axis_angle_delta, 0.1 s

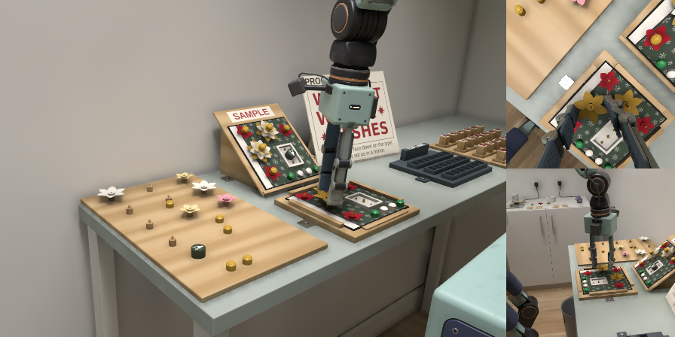R 459 -236 54, 4 5 -100, 81 -59 0, 48. Base. Camera 1 422 363, 66 -67 -34, -70 -71 4

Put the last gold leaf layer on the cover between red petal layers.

position: 0.0 0.0 -0.5; rotation: -0.66 -0.74 0.11 0.1; gripper: 4.2
